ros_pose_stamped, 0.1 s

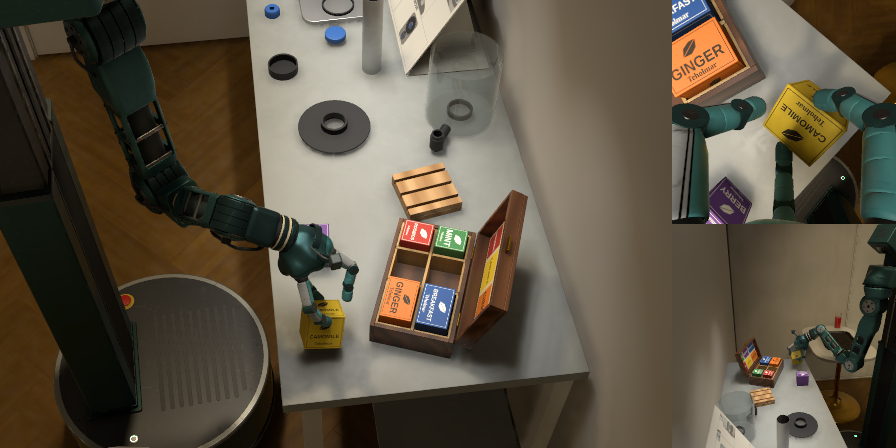R 374 -330 905, 33 -38 -87, -95 -15 -29, 53, tips 0 -27 149, 33 19 152, -33 19 152. Base. Camera 234 -1182 2253, 11 60 -79, 98 -19 -1
pose: {position: {x: 0.3740, y: -0.3299, z: 0.9050}, orientation: {x: 0.714, y: -0.651, z: 0.256, w: 0.030}}
gripper: {position: 0.0528}
thumb: {thumb_x: 0.0000, thumb_y: -0.0271, thumb_z: 0.1494}
index: {index_x: 0.0333, index_y: 0.0192, index_z: 0.1524}
middle: {middle_x: -0.0334, middle_y: 0.0193, middle_z: 0.1522}
base: {forward: 0.0000, left: 0.0000, turn_left: 0.000}

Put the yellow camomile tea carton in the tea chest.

pose: {position: {x: 0.3819, y: -0.3249, z: 0.9094}, orientation: {x: 0.786, y: -0.543, z: 0.270, w: 0.124}}
gripper: {position: 0.0378}
thumb: {thumb_x: 0.0000, thumb_y: -0.0270, thumb_z: 0.1501}
index: {index_x: 0.0203, index_y: 0.0114, index_z: 0.1486}
middle: {middle_x: -0.0202, middle_y: 0.0113, middle_z: 0.1484}
base: {forward: -0.0002, left: 0.0000, turn_left: -0.001}
